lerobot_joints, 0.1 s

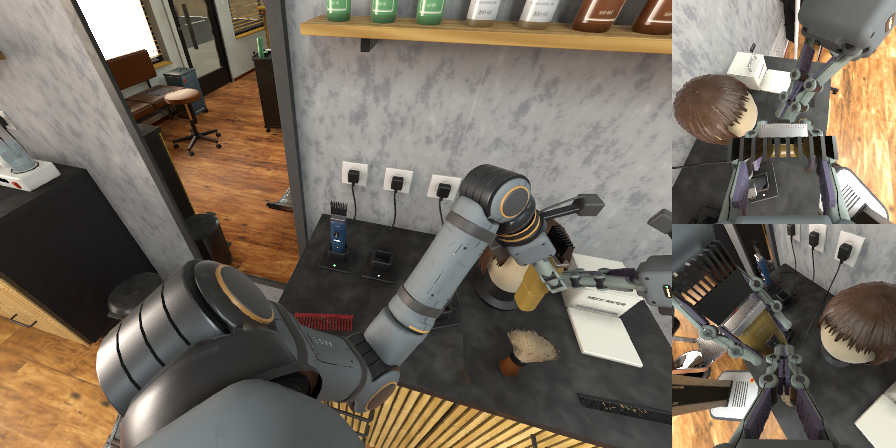R joints 57 -15 55 42 -106 121, 605 81 304, -13 73 -67, 98 2 -18, 0. L joints 27 -6 116 18 -106 -27, 580 109 316, 56 -39 -73, -61 -79 -5, 43. Torso joints 850. Camera 105 68 710, 42 60 -68, 82 -58 0
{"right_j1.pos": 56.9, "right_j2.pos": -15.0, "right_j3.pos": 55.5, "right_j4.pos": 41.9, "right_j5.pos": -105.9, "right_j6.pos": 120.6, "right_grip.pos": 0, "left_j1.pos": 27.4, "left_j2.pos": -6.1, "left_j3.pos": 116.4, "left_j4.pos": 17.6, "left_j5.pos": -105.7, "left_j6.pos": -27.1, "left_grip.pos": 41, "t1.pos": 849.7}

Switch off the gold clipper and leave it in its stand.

{"right_j1.pos": 56.5, "right_j2.pos": -15.5, "right_j3.pos": 55.9, "right_j4.pos": 42.0, "right_j5.pos": -106.5, "right_j6.pos": 120.6, "right_grip.pos": 0, "left_j1.pos": 27.3, "left_j2.pos": -6.4, "left_j3.pos": 116.1, "left_j4.pos": 17.6, "left_j5.pos": -104.7, "left_j6.pos": -27.3, "left_grip.pos": 32, "t1.pos": 849.8}
